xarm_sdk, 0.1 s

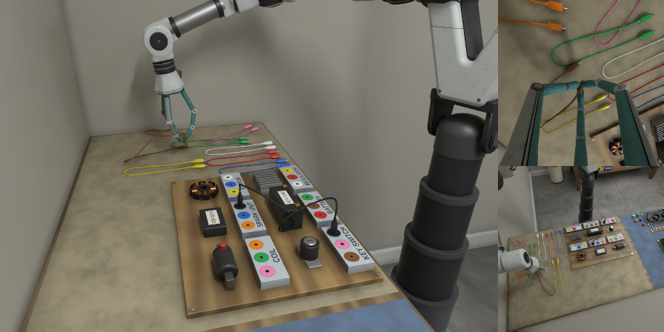R 392 -631 45, -14 3 -99, -30 95 8, 7, tips 0 -9 198, 8 5 199, -10 5 199. Base. Camera 785 384 474, -48 -76 -44, -85 53 0
arm.set_servo_cartesian([391.9, -631.2, 45.2, 175.6, -7.3, -162.0])
arm.set_gripper_position(36)
arm.move_thumb(0.0, -9.5, 197.8)
arm.move_index(8.4, 4.9, 198.9)
arm.move_middle(-9.8, 5.0, 198.6)
base.move(0.0, 0.0, 0.0)

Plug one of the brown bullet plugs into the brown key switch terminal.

arm.set_servo_cartesian([395.9, -631.7, 52.4, 175.6, -7.4, -161.9])
arm.set_gripper_position(0)
arm.move_thumb(0.0, 0.9, 193.8)
arm.move_index(-8.1, -4.5, 191.6)
arm.move_middle(5.8, -4.0, 192.0)
base.move(0.0, 0.1, 0.0)
